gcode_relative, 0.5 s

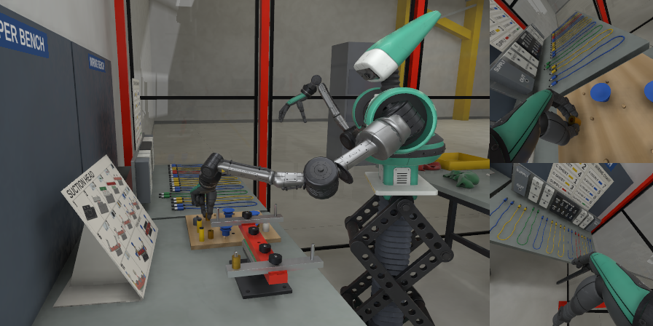R 377 -481 304, 0 0 -100, 100 0 0, 96, tips 15 -12 123, 21 106 124, 4 106 125, -13 107 122, -28 104 102. L 620 197 34, 0 0 -100, -55 84 0, 9, tips 15 -34 124, 23 -59 125, 6 -58 125, -10 -40 57, -21 -40 53. Base. Camera 279 1348 463, 18 -96 -20, -98 -18 1

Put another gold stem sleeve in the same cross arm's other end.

T2 G91 G1 X-47.3 Y53.3 Z74.0 A-0.6 B-0.3 C1.8 S0.0
T2 M100 (thumb) -0.4 -2.8 -0.7
T2 M100 (index) -0.1 0.9 -0.1
T2 M100 (middle) 0.3 1.0 0.2
T2 M100 (ring) -0.1 -2.1 -1.2
T2 M100 (little) -0.3 -0.8 -1.4
